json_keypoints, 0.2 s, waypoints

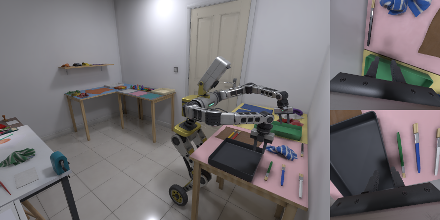R 516 -178 872, 0 0 -100, 100 -1 0, 34. L 585 272 912, 27 4 -96, -96 -4 -27, 33. Base. Camera 641 -1154 1429, -62 70 -34, 75 66 -2
{"right": {"points": [516.0, -177.9, 991.7, 489.2, -177.7, 871.6, 543.3, -178.0, 871.7]}, "left": {"points": [552.8, 267.0, 1027.6, 559.9, 271.0, 905.0, 610.4, 272.9, 919.2]}, "base": [0.0, 0.0, 0.000]}

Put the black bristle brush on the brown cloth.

{"right": {"points": [515.6, -177.9, 992.0, 488.8, -177.7, 871.9, 542.9, -178.0, 872.0]}, "left": {"points": [552.6, 267.1, 1027.9, 559.7, 271.1, 905.4, 610.2, 273.0, 919.6]}, "base": [5.2, 0.0, 0.004]}
